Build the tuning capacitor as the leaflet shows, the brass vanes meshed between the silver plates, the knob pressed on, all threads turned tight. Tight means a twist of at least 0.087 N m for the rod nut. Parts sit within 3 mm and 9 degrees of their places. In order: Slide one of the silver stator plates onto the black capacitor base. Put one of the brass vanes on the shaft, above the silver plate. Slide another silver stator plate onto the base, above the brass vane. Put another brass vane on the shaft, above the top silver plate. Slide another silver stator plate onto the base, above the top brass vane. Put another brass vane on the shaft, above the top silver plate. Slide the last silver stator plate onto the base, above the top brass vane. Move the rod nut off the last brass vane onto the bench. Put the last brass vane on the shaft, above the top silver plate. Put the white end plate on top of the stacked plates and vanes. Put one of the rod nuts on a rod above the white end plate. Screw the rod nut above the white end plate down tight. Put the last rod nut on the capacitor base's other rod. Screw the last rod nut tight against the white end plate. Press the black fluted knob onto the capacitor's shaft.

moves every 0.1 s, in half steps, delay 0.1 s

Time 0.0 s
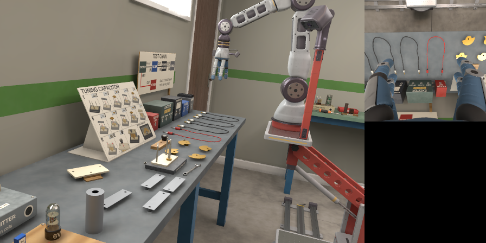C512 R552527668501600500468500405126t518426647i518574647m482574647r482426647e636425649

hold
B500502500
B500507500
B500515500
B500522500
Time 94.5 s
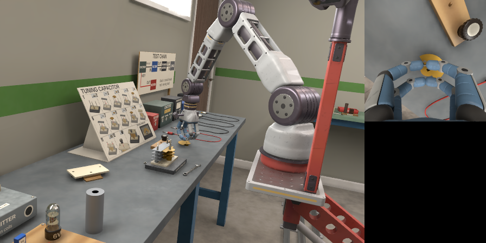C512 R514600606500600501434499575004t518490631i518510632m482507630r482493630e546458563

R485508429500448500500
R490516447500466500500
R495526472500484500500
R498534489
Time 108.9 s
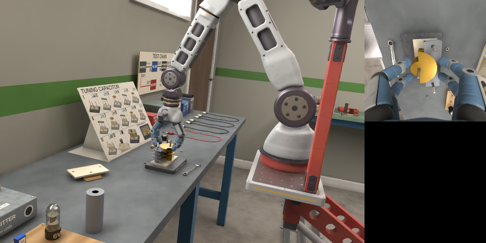C512 R493585539499600502406499535056t519464646i518536646m482536646r482464646e540441521

R500462500
R498442499
R492436494500498500500t500498500i500502500m500502500r500498500
R472452481498490499500t500494500i500506500m500505500r500494500
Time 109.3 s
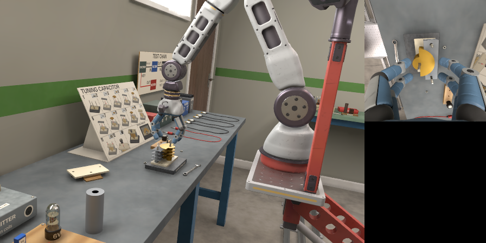C512 R493577539499600502406498535056t519464646i518536646m482536646r482464646e545438519

R445480468498480499500t500491500i500509500m500509500r500491500
R419500452498470499500t500489500i500511500m500511500r500489500
R405506444500460500500t500489500i500512500m500512500r500488500
R399514439500450500500t500489500i500512500m500512500r500488500
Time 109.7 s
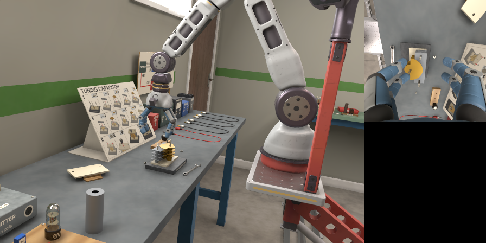C512 R480573531500600501402499519076t519454646i518545646m482546646r482455646e543438515

R400520440498444499500t500489500i500512500m500512500r500488500
R402530441498442499500t500489500i500512500m500512500r500488500
R404538442500442500500t500489500i500512500m500512500r500488500
R405544444499444502500t500489500i500512500m500512500r500488500
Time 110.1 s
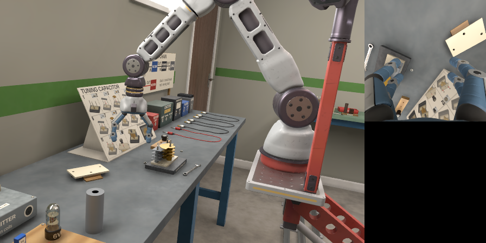C512 R459578519500600501402501478104t519440646i518560646m482560647r482440647e528447510

R406544446499446502500t500488500i500511500m500511500r500489500
R410544447499452502500t500493501i500508500m500508500r500492500
R418540450499460502500t500495500
R436532462500472500500
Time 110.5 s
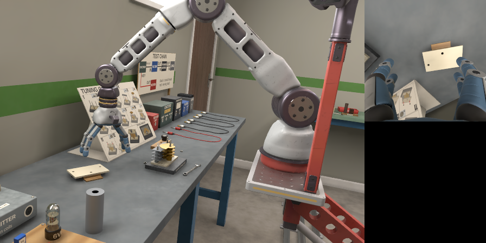C512 R440587507500600500417500444126t519427647i518573646m482573646r482427646e513460505

R456520475500484500500
R474512485499492502500
R484506492499496502500
R492504494
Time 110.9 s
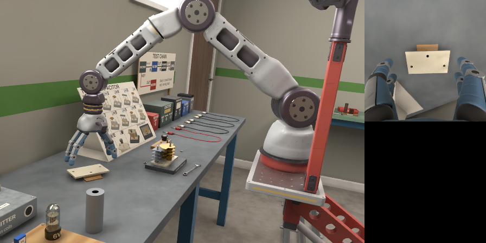C512 R431591502500600500424500435126t519426646i518574646m482574647r482426647e506469502

R495502497
R498502499
hold
hold
R500500500
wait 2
R495514504
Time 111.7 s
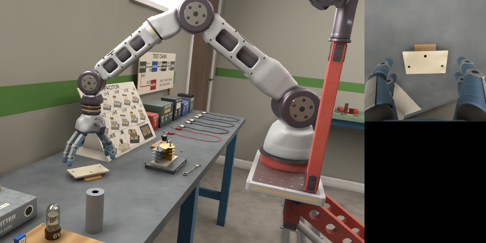C512 R430592501500600500424500434126t519426646i518574646m482574647r482426647e505471501

R492528509
R489540512
R491538510500502500500
R494536506
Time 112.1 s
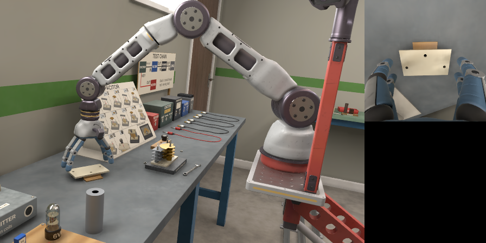C512 R429598503500600500424500435126t519426646i518574646m482574647r482426647e503474502

R499526502
R500514500
hold
hold
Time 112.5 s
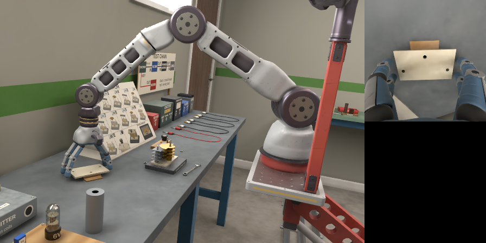C512 R428602503500600500424500435126t519426646i518574646m482574647r482426647e501478503

Rt500505500i500496500m500496500r500504500
Rt500508500i500492500m500493500r500507500
Rt500511500i500490500m500490500r500510500
Rt500510500i500494500m500490500r500510500
Rt500501500i500501500m500501500r500501500
R500500500t500502502i500490502m500492502r500507502
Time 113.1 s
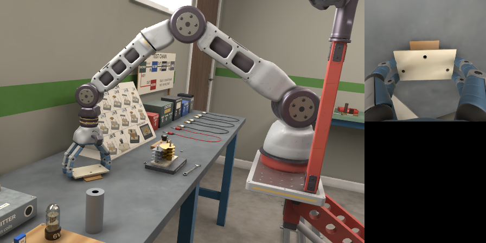C512 R428602503500600500424500435117t519435646i518567646m482567646r482434646e501478502

Rt500507503i500480504m500481504r500515504
Rt500513504i500473504m500473504r500523504
Rt500514503i500476503m500477503
Ri500478503m500479503r500524503
Rr500525503
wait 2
R500486500
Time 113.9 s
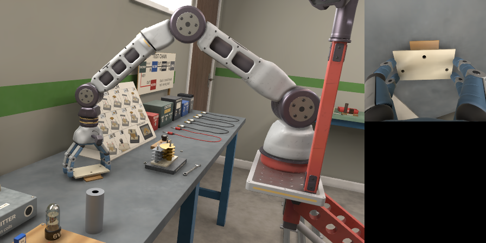C512 R428602503500600500424500435115t519433647i518564647m482564647r482434647e501478503

R502468501
R513448509500498500500
R529438517500494500500
R554438531500490500500
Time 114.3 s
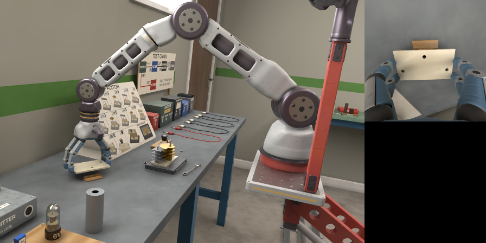C512 R429597504500600500424500435115t519434647i518564647m482564647r482434647e503474503

R573446542500484500500
R582450550500480500500
R585450550500478500500
R586452551501476498500
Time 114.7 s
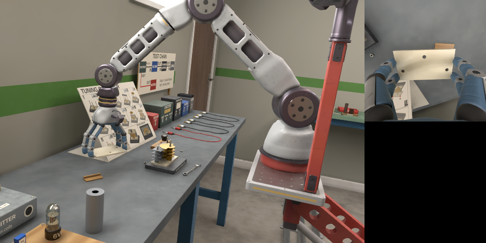C512 R441586511500600500430500428115t519434647i518564647m482564647r482434647e515459507

R586454551501474498500
R588462552501474498500
R590472553501474498500
R591488554501474498500
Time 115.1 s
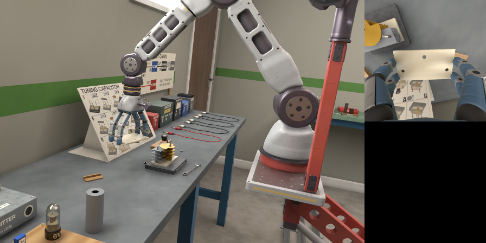C512 R461575523500600500446500416115t519434647i518564647m482564647r482434647e529447512

R591498554501476498500
R584502551501482498500
R570502542501486498500
R552502530499490497500
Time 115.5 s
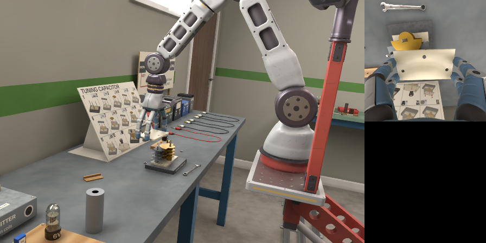C512 R480574535500600500461500408115t519434647i518564647m482564647r482434647e540440517

R533500520
R518500512500498500500
R513500506
R507500504
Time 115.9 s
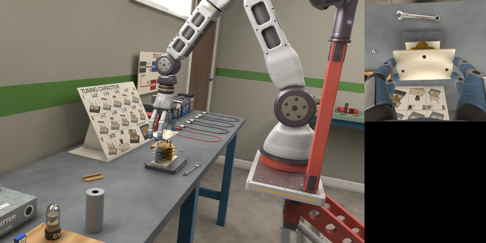C512 R488574540500600500466500406115t519434647i518564647m482564647r482434647e545438519

R503500502501500498500
R502498501
R502498501
hold
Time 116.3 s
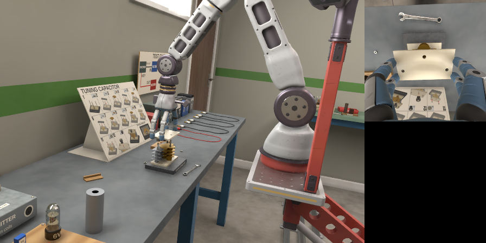C512 R489574540501600500466501406115t519434647i518564647m482564647r482434647e545438519

hold
R500500500
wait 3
R500506500
R499514502499500497500
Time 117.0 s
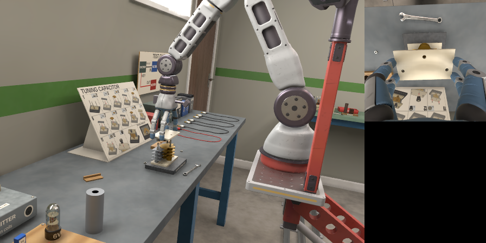C512 R489575540501600500466501406115t519434647i518564647m482564647r482434647e545438519

R499520502
R498520499
R501520498
R500516500t500513503r500526504
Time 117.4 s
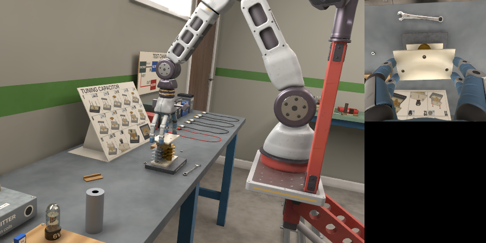C512 R489579540502600500466501406115t519433647i518564647m482564647r482434647e542440520

R500510500
hold
hold
hold
R500504500
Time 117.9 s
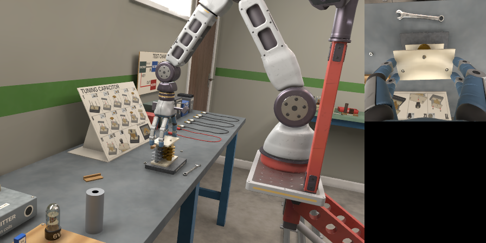C512 R489581540502600500466501406115t519434648i518564647m482564647r482434647e540441521

R500510500
R500514500
R500514500t500510502i500484503m500484503r500519503
Rt500503500i500495501m500495501r500506501
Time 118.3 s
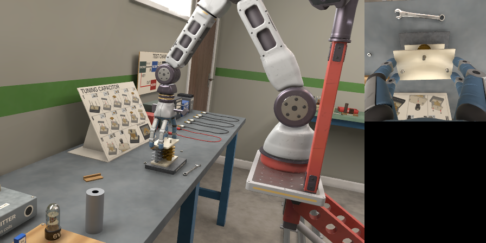C512 R489583540502600500466501406115t519433648i518564647m482564647r482434647e539442521

Rt500499500i500501500m500501500r500499500
hold
R500502500500500500500t500499500i500501500m500501500
Rr500500501
Rt500497501i500503501m500503501r500498501
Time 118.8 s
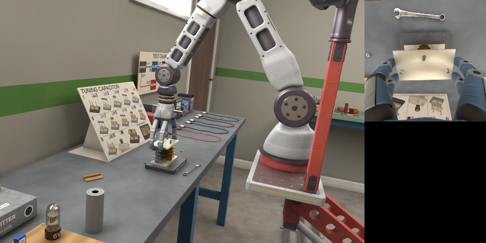C512 R489584540502600500466500406119t519431647i518566647m482567647r482432647e538442522

Rt500496500i500506500m500505500r500495500
Rm500505500
Rr500498499
hold
hold
